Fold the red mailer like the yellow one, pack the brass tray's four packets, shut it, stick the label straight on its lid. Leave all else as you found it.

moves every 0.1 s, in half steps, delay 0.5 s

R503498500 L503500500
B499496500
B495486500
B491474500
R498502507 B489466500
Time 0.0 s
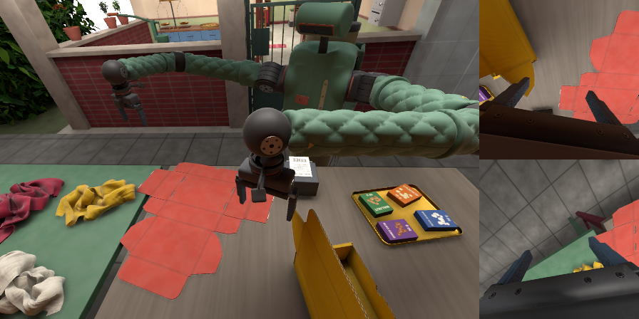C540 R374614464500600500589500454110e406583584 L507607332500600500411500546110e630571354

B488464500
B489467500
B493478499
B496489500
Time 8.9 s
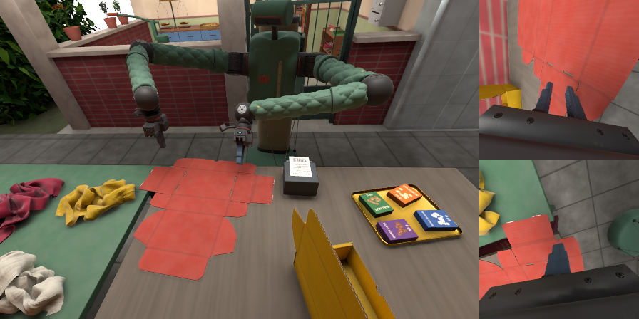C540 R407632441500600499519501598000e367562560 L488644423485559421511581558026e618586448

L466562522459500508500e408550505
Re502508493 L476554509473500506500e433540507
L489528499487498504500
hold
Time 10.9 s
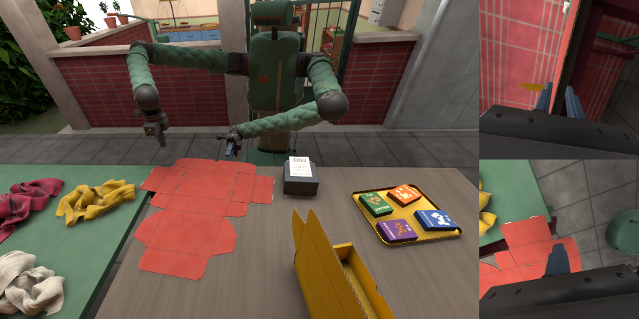C540 R407632441500600500519500598000e367563559 L475657444481500402500600500026e584599448

hold
L501498501
hold
hold
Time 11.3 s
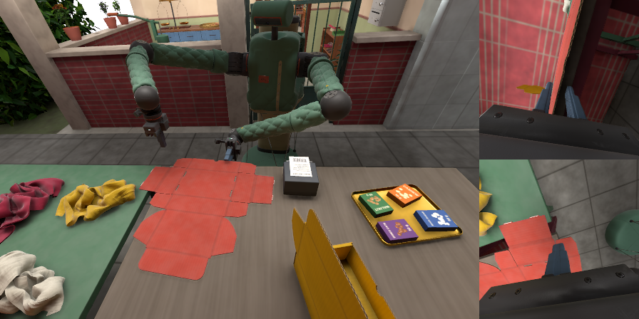C540 R407632441500600500519500598000e367563559 L473658436480500402501600500026e586598448

L503502500503500500500
L503500500509500498500
L501496499517500495500
L501488499530500494500
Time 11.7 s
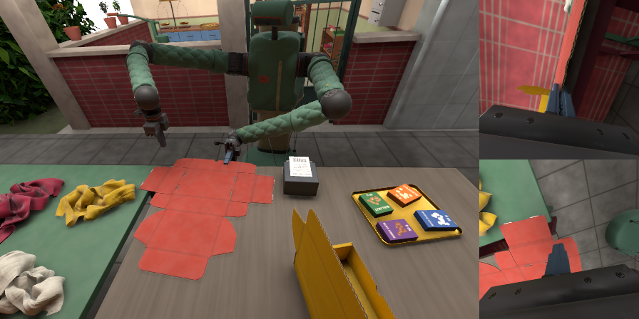C540 R408632441500600500519500598000e367563559 L473657434480499402500600499002e586597448

L501484499541500492500e540480496
L502480496550500490500e541474498
L502478493557500489500e543478499
L500482492559500487500e540486499
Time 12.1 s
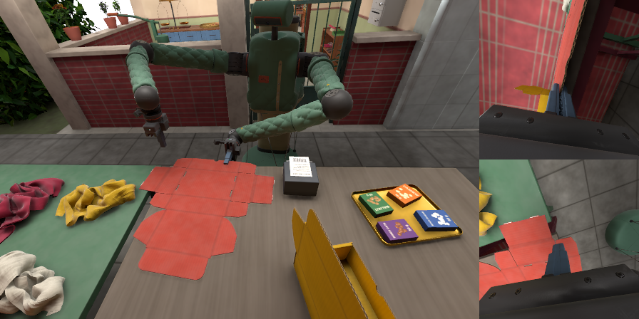C540 R407632441500600500519500598000e367563559 L473657434480505402501600505002e588597448

L501482489559500487500e530490500
L498482486559498487500e521490500
L499486484557498489500e511494501
L498486483559498487500
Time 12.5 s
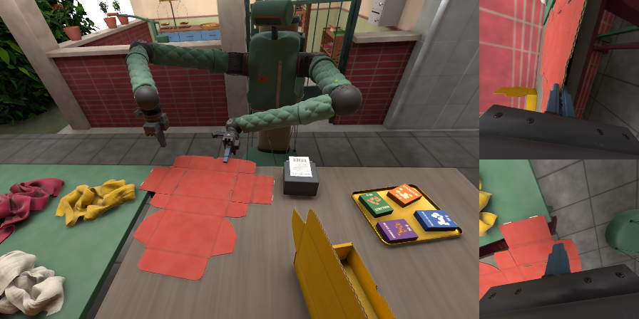C540 R407632441500600500519500598000e367563559 L473653433482538409508592537003e597592447

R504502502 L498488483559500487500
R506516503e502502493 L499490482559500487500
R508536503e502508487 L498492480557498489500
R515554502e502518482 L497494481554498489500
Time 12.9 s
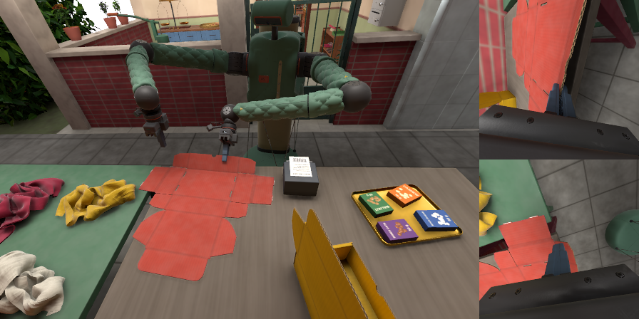C540 R407632441500600500519500598000e367562559 L472649430485569429514573567003e601590447

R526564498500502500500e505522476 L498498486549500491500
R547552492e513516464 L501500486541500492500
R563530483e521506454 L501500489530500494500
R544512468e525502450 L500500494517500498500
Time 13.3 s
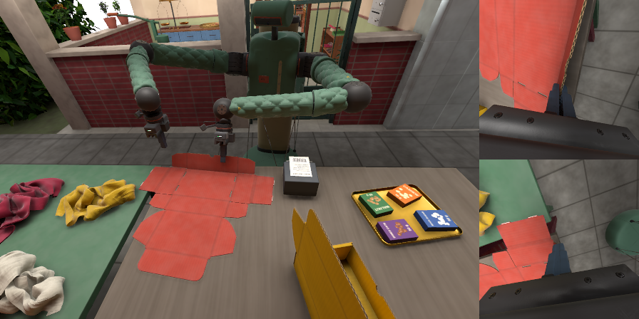C540 R408635441500600500519500598000e367563559 L472647426492593463519538591003e602590447

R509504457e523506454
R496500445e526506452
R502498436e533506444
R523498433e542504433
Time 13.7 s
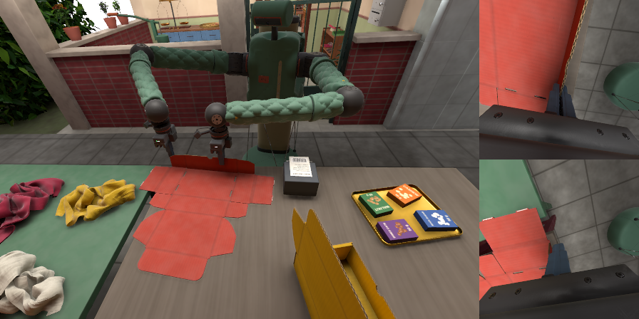C540 R417646439500600500520500598000e369566553 L471646423499600497520503598002e595595447

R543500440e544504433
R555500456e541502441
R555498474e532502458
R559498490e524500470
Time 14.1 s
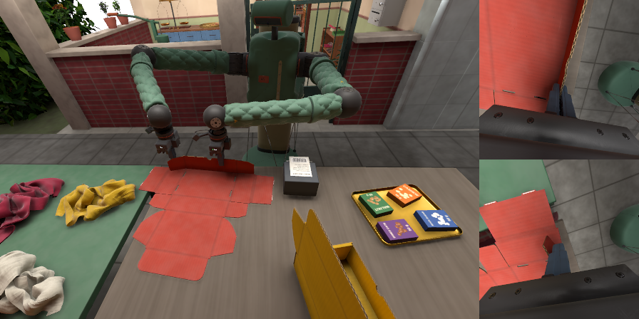C540 R418647430500600500520500598000e373566547 L470646422499600499519501598002e594596447

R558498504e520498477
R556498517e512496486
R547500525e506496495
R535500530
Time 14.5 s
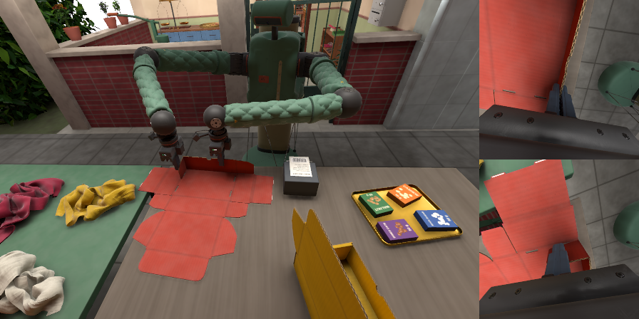C540 R426647419500600500520500598000e381566535 L471646422499600499519501598002e595595447

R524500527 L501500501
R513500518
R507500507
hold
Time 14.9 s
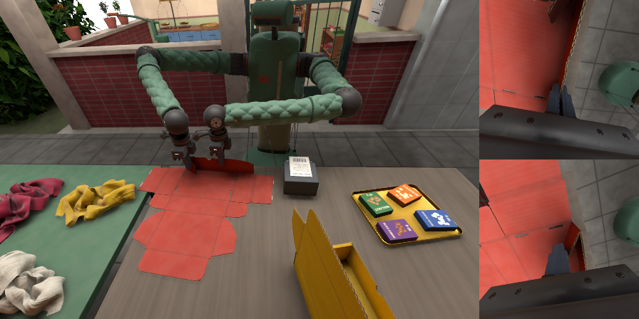C540 R437647420500600500520500598000e384564531 L471646422499600499519501598002e595595447

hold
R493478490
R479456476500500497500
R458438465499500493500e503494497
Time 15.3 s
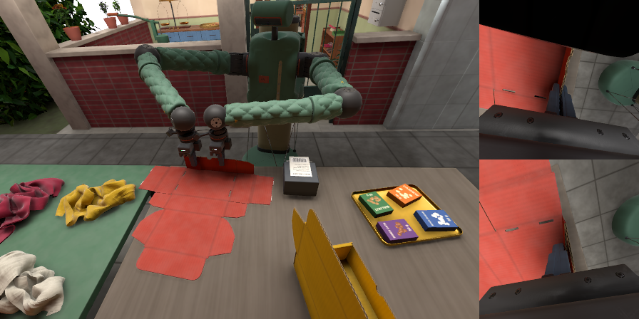C540 R441647424499600500520500598000e383563533 L471646423499600500521501598002e595596447

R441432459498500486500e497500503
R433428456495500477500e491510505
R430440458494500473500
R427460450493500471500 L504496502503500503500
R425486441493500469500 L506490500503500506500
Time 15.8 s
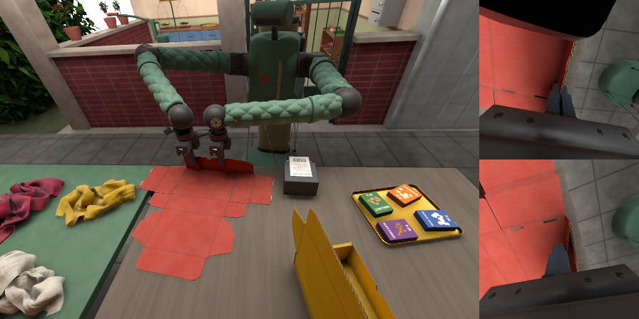C540 R438641421501600500520500598000e384562533 L470646422499600499520501598002e594595447

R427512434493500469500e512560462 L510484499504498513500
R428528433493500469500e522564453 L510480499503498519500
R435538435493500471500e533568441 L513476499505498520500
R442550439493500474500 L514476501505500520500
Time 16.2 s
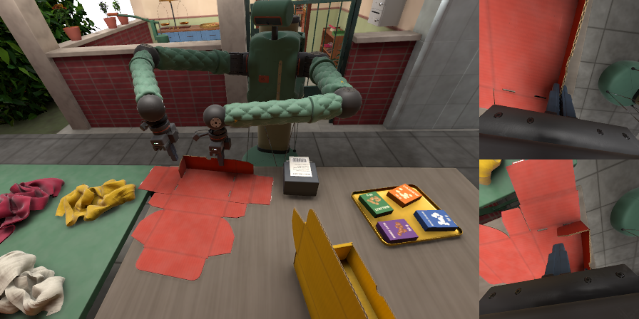C540 R425629413515599497520500598000e381564535 L470646422499600499520501598002e594595447

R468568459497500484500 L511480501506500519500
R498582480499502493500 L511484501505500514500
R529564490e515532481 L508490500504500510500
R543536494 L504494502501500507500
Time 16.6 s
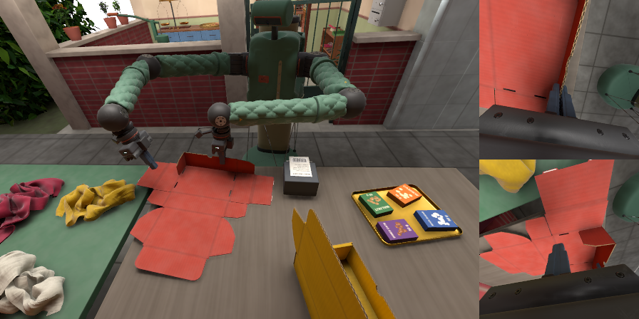C540 R409629399537593493519499598000e382575529 L472643422492600501520501598002e600597447

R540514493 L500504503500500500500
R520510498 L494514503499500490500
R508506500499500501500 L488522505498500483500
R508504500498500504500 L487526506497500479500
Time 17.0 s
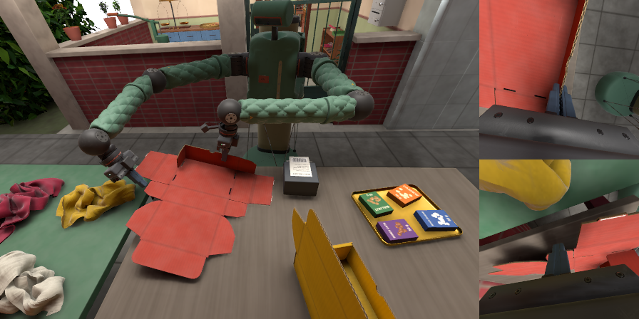C540 R402643390549586491519499598000e387589521 L474639422480598503520501598002e607599447

R510502499501500507500 L488526505497500479500
R511498501502500511500 L493526504498500480500e450490502
R518492499503500519500 L496518501498502486500e464488503
R527482497504500526500 L497510503498502491500e474494502
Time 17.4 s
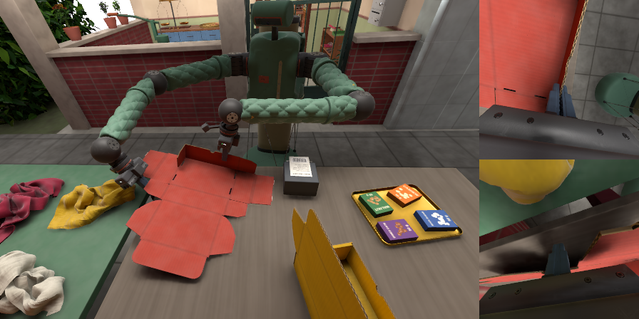C540 R408648389549587491520499598000e388590520 L474639422481598503520501598002e606599447

R540482493506498530500
R547478492507500531500
R553492493508500533500
R554500491507500534500e556468457 L503500503501500499500
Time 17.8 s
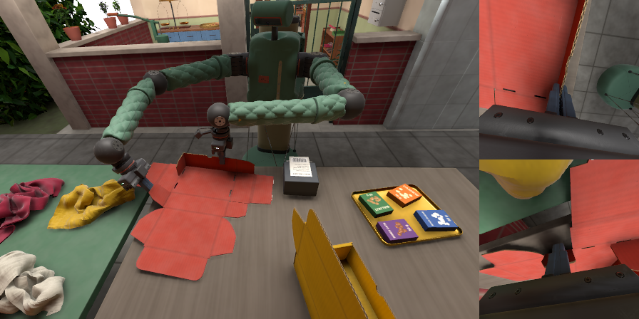C540 R409649388545589491520500598000e389589519 L471645422496600500519500598002e597596447

R551512491505500533500e557472459
R549522491506500530500e559482458
R540530493505500520500
R531536496
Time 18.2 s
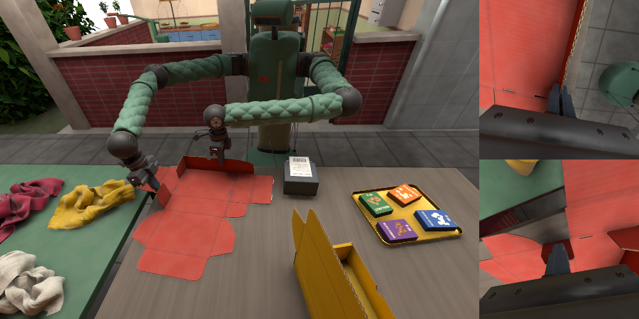C540 R416646387527596495520500598000e394580515 L471646422499600499520501598002e595595447

R518534499
R511528501
R507518502 L501500501
R504514502
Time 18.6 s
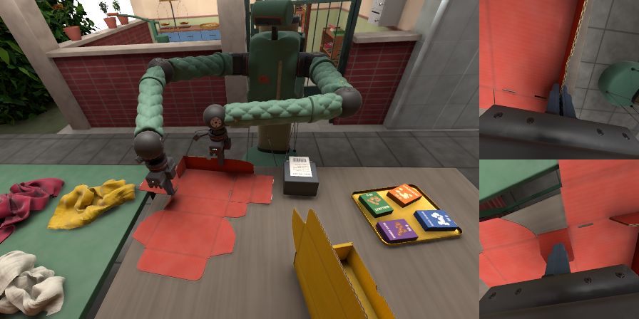C540 R426648385504600499520500598000e404573508 L471646422499600499519501598002e594595447

R504510502
hold
hold
hold
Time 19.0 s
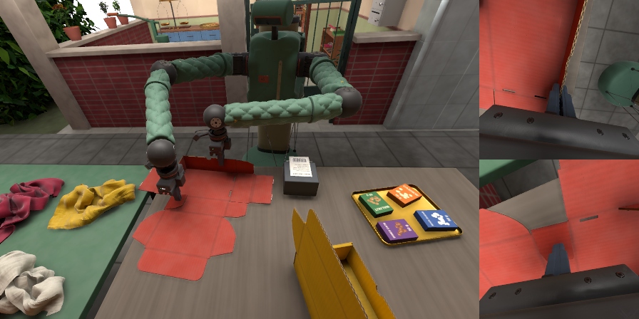C540 R431654384500600500520500598000e407575506 L471646422499600499520501598002e594595447

hold
L503502500
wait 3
R501494501500500500540
R499480501500500500540
R494466500500500500540e509490498
R487462501500500500540e507490499 L501498501
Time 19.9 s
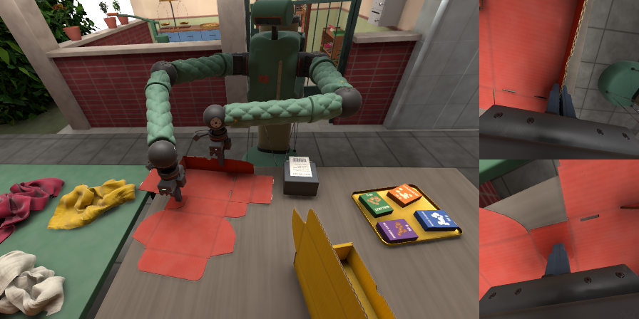C540 R431655384500600500520500598000e407576505 L471646422499600500520501598002e594595447

R477472502500500500540e503498500
R466488504500500500524e499506499
R460500507e494510503
R460502509e490512507
R477500516e488506511
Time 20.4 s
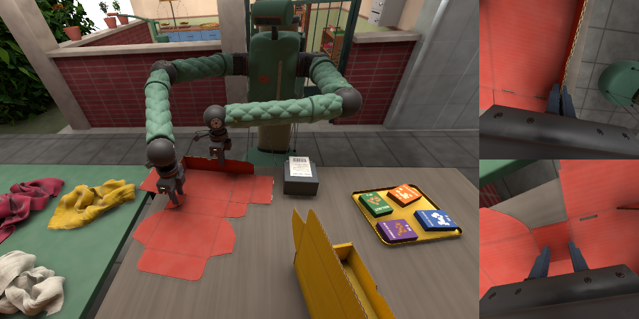C540 R431652383500600500520500598043e407574506 L471646422499600499520501598002e595595447

R495494524
R506482527
R507474529
R510468534
